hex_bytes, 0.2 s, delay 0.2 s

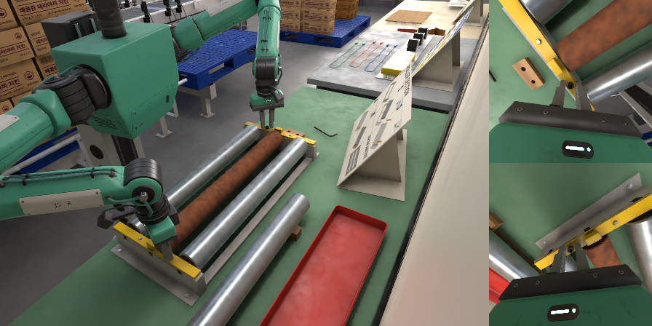R -217 592 475, 0 100 -1, -54 0 84, 20. L 46 592 1023, 0 100 0, -98 0 -21, 20. Base. Camera 1517, -4 59 80, 100 6 0

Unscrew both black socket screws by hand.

8017F57FE7FE814D9AD207FC8007F58137FBDA9D12800800800
